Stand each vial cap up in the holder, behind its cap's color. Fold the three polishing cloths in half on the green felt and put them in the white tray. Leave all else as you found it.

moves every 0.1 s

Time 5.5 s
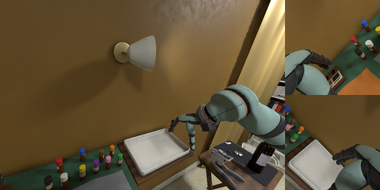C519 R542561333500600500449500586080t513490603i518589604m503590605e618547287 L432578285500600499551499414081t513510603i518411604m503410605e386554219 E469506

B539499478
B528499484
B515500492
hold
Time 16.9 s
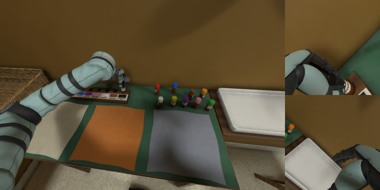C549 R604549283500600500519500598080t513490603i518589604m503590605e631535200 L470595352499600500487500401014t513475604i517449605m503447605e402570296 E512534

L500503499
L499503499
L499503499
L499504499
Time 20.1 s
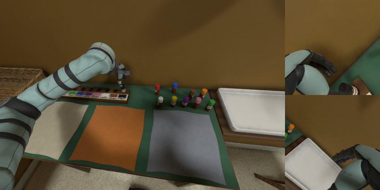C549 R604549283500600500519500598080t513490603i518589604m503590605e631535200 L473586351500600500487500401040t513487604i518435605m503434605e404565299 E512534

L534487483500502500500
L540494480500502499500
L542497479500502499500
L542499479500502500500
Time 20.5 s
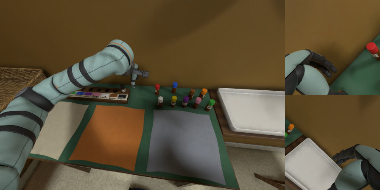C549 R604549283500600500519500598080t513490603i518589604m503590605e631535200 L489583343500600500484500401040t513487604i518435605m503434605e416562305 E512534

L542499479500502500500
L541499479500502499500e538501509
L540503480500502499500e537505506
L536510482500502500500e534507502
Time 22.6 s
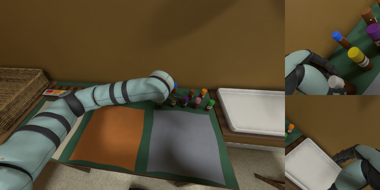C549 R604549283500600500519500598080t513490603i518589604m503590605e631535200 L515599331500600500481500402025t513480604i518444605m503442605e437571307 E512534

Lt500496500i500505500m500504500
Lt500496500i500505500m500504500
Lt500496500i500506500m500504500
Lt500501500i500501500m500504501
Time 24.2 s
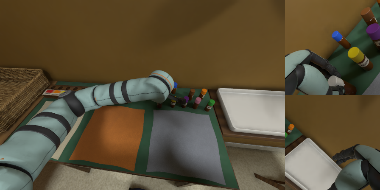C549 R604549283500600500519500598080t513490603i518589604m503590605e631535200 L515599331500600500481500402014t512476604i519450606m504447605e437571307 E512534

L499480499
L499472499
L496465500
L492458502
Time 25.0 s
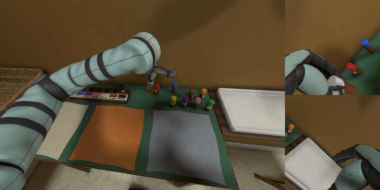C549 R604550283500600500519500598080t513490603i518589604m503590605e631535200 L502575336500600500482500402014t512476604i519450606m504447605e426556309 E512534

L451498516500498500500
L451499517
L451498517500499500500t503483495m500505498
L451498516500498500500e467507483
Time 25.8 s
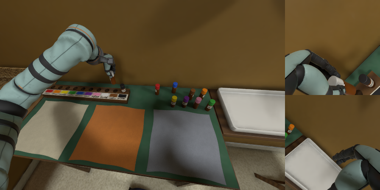C549 R604549283500600500519500598080t513490603i518589604m503590605e631535200 L459575351501600499486500401014t514476604i518450606m503448605e396561294 E512534

L462514513500499500500
L476525507
L488529503
L496526501
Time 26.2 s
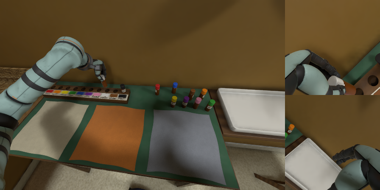C549 R604549283500600500519500598080t513490603i518589604m503590605e631535200 L448585355501600499487499401014t514476604i518450606m503448605e390567287 E512534

L500518499
L500511498
L500505499
Lt501484495
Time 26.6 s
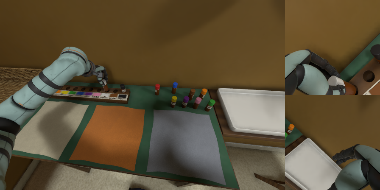C549 R604549283500600500519500598080t513490603i518589604m503590605e631535200 L447592355501600499487499401014t514476604i518450606m503448605e390570286 E512534

hold
hold
hold
hold
L500498498
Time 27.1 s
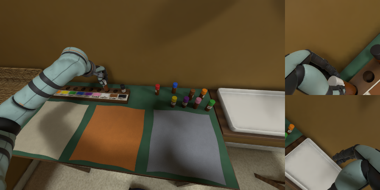C549 R604549283500600500519500598080t513490603i518589604m503590605e631535200 L447592355501600499487499401014t513476604i518450606m503448605e390570286 E512534

hold
hold
hold
L499500500
L499502500
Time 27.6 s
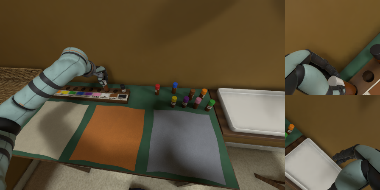C549 R604549283500600500519500598080t513490603i518589604m503590605e631535200 L447592355501600499487499401014t513476604i518450606m503448605e390570286 E512534

L499503500
L499503500
L500503499
L500504499
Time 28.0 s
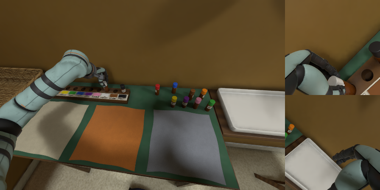C549 R604549283500600500519500598080t513490603i518589604m503590605e631535200 L447594356500600499487499401014t513476604i518450606m503448605e390571285 E512534

L500504499
L500504499
L500504499
L499504499
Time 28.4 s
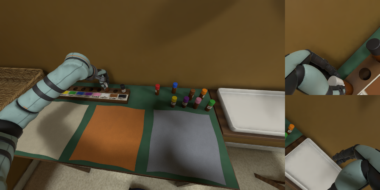C549 R604549283500600500519500598080t513490603i518589604m503590605e631535200 L447597356501600499487499401014t513476604i518450606m503448605e390573285 E512534

L499504499
L500503499
L500498499t500484495i499512495m500504499
hold
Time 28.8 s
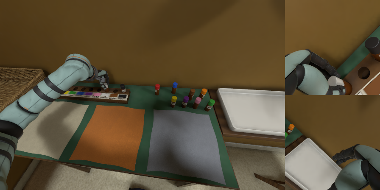C549 R604549283500600500519500598080t513490603i518589604m503590605e631535200 L447597356501600499487499401014t513476604i518450605m503448605e390573285 E512534

L499499500
hold
hold
hold
Lt502485496i500511496
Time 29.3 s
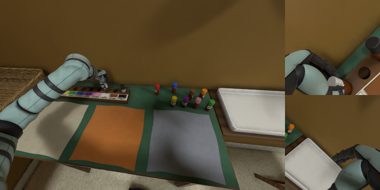C549 R604549283500600500519500598080t513490603i518589604m503590605e631535200 L447597356501600499487499401014t512476604i517451605m503448605e390573285 E512534

Lt501493498i500505498m500502499
Lt500501500i499500500m500499500
Li499499500
Lt500501500i500498500m500498500
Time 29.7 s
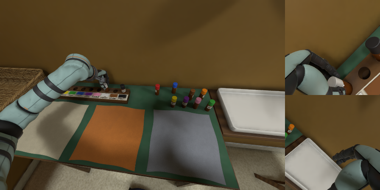C549 R604549283500600500519500598080t513490603i518589604m503590605e631535200 L447597356501600499487499401017t512478605i517449606m503447605e390573285 E512534

Lt500501500i500498500m500497500
Lt500503500i500496500m500496500
Lt501509500i500488500m500491500
Lt501510500i500487500m500490500
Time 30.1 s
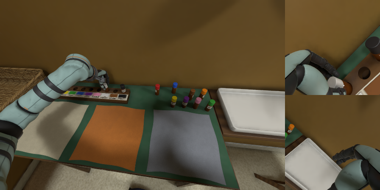C549 R604549283500600500519500598080t513490603i518589604m503590605e631535200 L447597356501600499487499401025t512481605i517444606m503442605e390573284 E512534

Lt501506500
hold
hold
hold
hold
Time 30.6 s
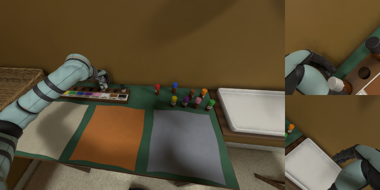C549 R604549283500600500519500598080t513490603i518589604m503590605e631535200 L447597356501600499487499401040t513487605i517434605m503434605e390573284 E512534

L500492499
L500484499
L500477499
L504472499
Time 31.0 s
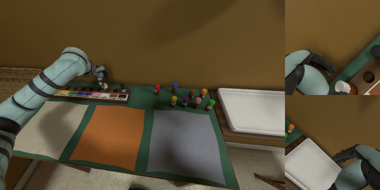C549 R604549283500600500519500598080t513490603i518589604m503590605e631535200 L448590356501600499487499401040t513487605i517434605m503434605e390570286 E512534

L516473498
L531479497
L542488497501501500500
L549495496501502500500
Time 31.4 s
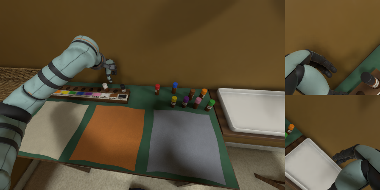C549 R604549283500600500519500598080t513490603i518589604m503590605e631535200 L462583355500600500486500401040t513487605i517434605m503434605e397566294 E512534

L550498496500502500500
L550498496500502500500e540504520
L550498495e542505518
L550498495501502500500
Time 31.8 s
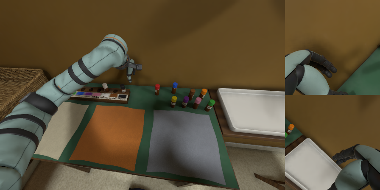C549 R604549283500600500519500598080t513490603i518589604m503590605e631535200 L485583353500600500484500401040t513487605i517434605m503434605e414567303 E512534

L549499496
L549499496500502499500
L548502496500502499500
L545507496
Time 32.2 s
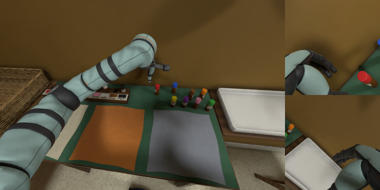C549 R604549283500600500519500598080t513490603i518589604m503590605e631535200 L507584352499600500481499402040t513487605i517434605m503434605e433566308 E512534

L530518496
L514528498
L504528499
L499522499
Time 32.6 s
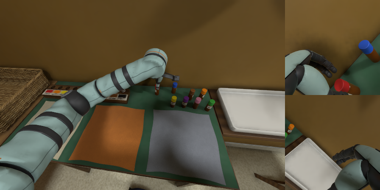C549 R604549283500600500519500598080t513490603i518589604m503590605e631535200 L513596352500600500481500402040t513487605i517434605m503434605e440571307 E512534

L498514499
L499508499
hold
hold
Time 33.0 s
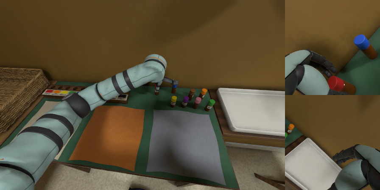C549 R604549283500600500519500598080t513490603i518589604m503590605e631535200 L513599352500600500481500402040t513487605i517434605m503434605e439573306 E512534

hold
hold
hold
L498499499
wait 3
Lt500494500i500505500m501505500
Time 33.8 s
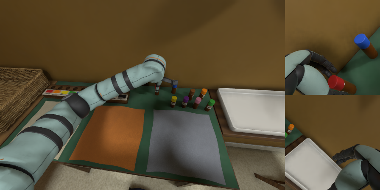C549 R604549283500600500519500598080t513490603i518589604m503590605e631535200 L513599352500600500481500402040t513487605i517434605m503434605e439573306 E512534

hold
Lt500494500i500505500m500505500
Lt500495500i500506500m500505500
Lt500496500i500506500m500505500
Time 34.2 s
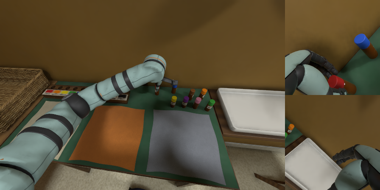C549 R604549283500600500519500598080t513490603i518589604m503590605e631535200 L513599352500600500481500402026t513480605i517442606m503441605e439573306 E512534

Lt500496500i500506500m500505500
Lt500496500i500506500m500505500
Lt500496500i500506500m500505500
Lt500496500i500506500m500505500
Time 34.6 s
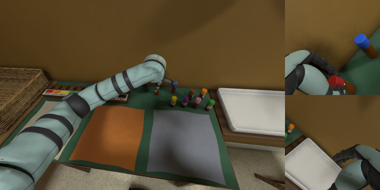C549 R604549283500600500519500598080t513490603i518589604m503590605e631535200 L513599352500600500481500402018t513477605i517447606m504447605e439573306 E512534

Lt500501500i500501500m500505500
Lt500494498i500504498m500501499
Lt501487496i500508497m500501498
Lt501482495i500510497m500502498
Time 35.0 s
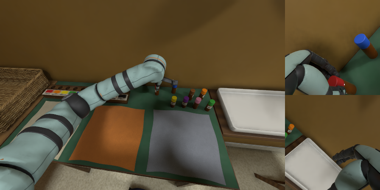C549 R604549283500600500519500598080t513490603i518589604m503590605e631535200 L513599352500600500481500402016t513476604i518449605m503447605e439573306 E512534

Lt501484496m500504499
Lt501486496i499510497m500505499
Li499510496
Lt502487496m501505498
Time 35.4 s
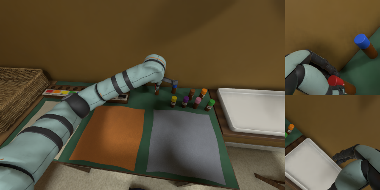C549 R604549283500600500519500598080t513490603i518589604m503590605e631535200 L513599352500600500481500402014t513475604i518449606m503447605e439573306 E512534

hold
hold
L499491499t502485496
L499484499t502485495i499510497m500505498
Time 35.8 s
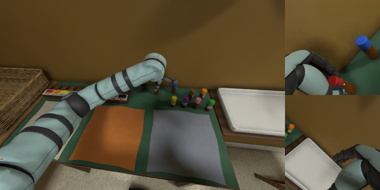C549 R604549283500600500519500598080t513490603i518589604m503590605e631535200 L513597352500600500481500402015t513475605i518449605m504447605e439573306 E512534

L499476499t502484495
L498469499i499511496
L495462499
L489459500
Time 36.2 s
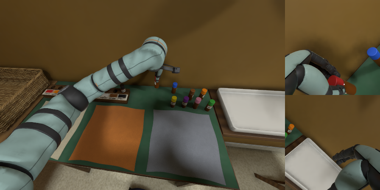C549 R604549283500600500519500598080t513490603i518589604m503590605e631535200 L512583352500600500481500402014t513475604i518449605m504447605e440566308 E512534

L474465502
L461475503500499500500
L453487504500498500500
L449495504
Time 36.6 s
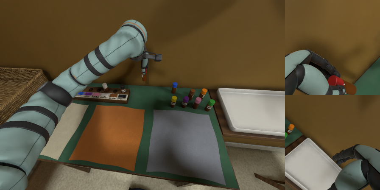C549 R604549283500600500519500598080t513490603i518589604m503590605e631535200 L495575353500600501482501402014t513475604i518449605m504447605e428561308 E512534

L448499504500498500500
L449499504500498501500
L449499504499498501500e465504485
L449499504499498500500e467505483
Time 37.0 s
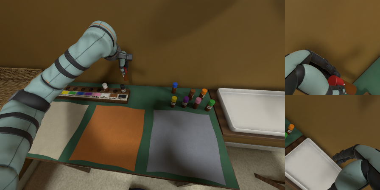C549 R604549283500600500519500598080t513490603i518589604m503590605e631536200 L473575356500600500485500401014t513475604i518449605m504447605e410563302 E512534

L449499504500498500500e468503482
L449499504500498501500e469501481
L449499504500498501500e471500481
L450499504500498500500e474500480
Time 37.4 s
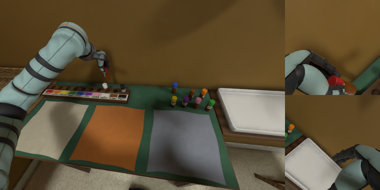C549 R604549283500600500519500598080t513490603i518589604m503590605e631535200 L450575358500600500488501401014t513475604i518449605m504447605e396563293 E512534

L450499504500498500500e476499480
L450498504500497501500e478498480
L449499504e481499481
L449498504500498500500e483499482
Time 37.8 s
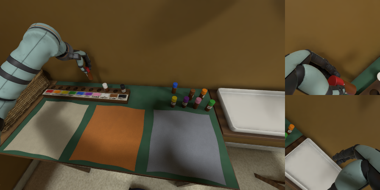C549 R604549283500600500519500598080t513490603i518589604m503590605e631535200 L428575360500600500491500400014t513475604i518449605m504447605e386562284 E512534

L450499504500498500500e486499484
L451499504500498501500e489499486
L451498504500498501500e491499488
L450498503500497501500e493499490
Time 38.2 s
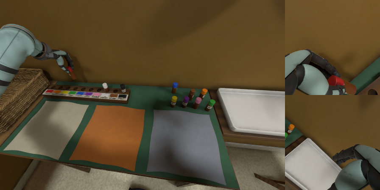C549 R604549283500600500519500598080t513490603i518589604m503590605e631535200 L406575362500600500494500400014t513475604i518449605m504447605e380561277 E512534

L450499503
L450499504500498500500
L451499504500498500500
L451499504500498501500
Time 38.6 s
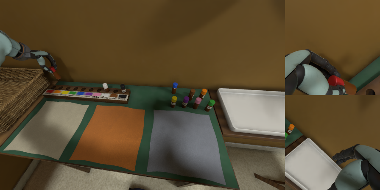C549 R604549284500600500519500598080t513490603i518589604m503590605e631535200 L384575364501600500496500400014t513475604i518449605m504447605e378561274 E512534

L452504504t503484495m500506497
L456510503
L470520502
L484528501
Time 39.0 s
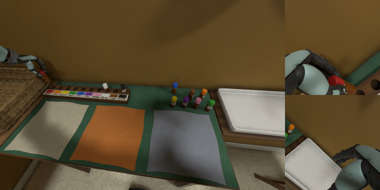C549 R604549284500600500519500598080t513490603i518589604m503590605e631535200 L368582366501600500497500400014t514475604i518449605m503448605e378561275 E512534

L494527500
L499522499
L501513499
L501507499
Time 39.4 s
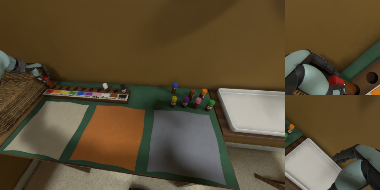C549 R604549284500600500519500598080t513490603i518589604m503590605e631535200 L367591366500600500497500400014t514475604i518449605m503448605e379566274 E512534

L501502499
hold
hold
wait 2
L502498498
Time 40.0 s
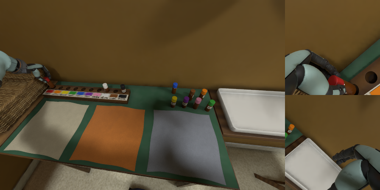C549 R604549284500600500519500598080t513490603i518589604m503590605e631535200 L367592366500600500497500400014t514475604i518449605m503448605e379566274 E512534

hold
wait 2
L501499499
L500501499t500484495m501505498
L500502498
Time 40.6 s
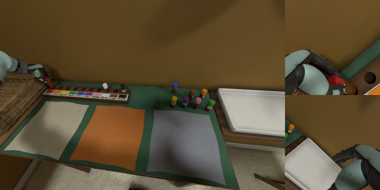C549 R604549284500600500519500598080t513490603i518589604m503590605e631535200 L368593366500600500497500400014t514475604i518449605m503448605e379567273 E512534

L500503498
L500504499
L500504499
L501503499
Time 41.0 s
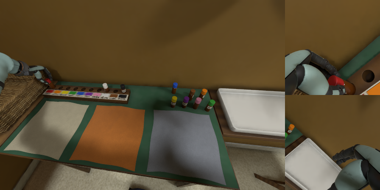C549 R604549284500600500519500598080t513490603i518589604m503590605e631535200 L368595366500600500497500400014t513475604i518449605m504448605e379568273 E512534

L501503499
L500503499
L500503499
L500504499
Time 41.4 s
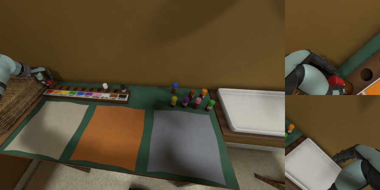C549 R604549284500600500519500598080t513490603i518589604m503590605e631535200 L368597366500600500497500400014t513475604i518449605m504448605e379569273 E512534

L500504499
L501502498
L500498499
hold
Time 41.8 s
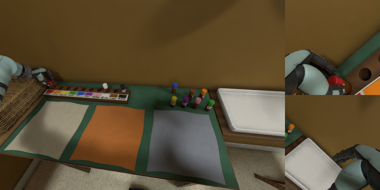C549 R604550284500600500519500598080t513490603i518589604m503590605e631535200 L367598366500600500497500400014t513475604i518450605m504448605e379569273 E512534

hold
hold
hold
Lt502484495m500505498
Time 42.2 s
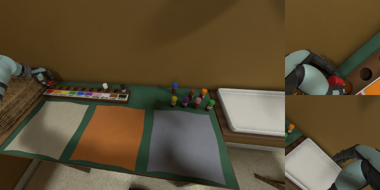C549 R604549284500600500519500598080t513490603i518589604m503590605e631535200 L367598366500600500497500400014t513475604i518450605m504448605e379569273 E512534

Lt502489497i499507498m500503499
Lt500497500i500502500m500501500
L501499498t500501500i500499500m500499500
Lt500501500i500499500m500499500
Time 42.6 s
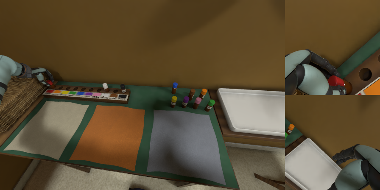C549 R604549284500600500519500598080t513490603i518589604m503590605e631535200 L368598366500600500497500400017t513477605i518448606m504447605e379569273 E512534

L500499499t500502500i500498500m500498500
Lt500502500i500498500m500497500
Lt500506500i500491500m500493500
Lt500510499i500487499m500489500
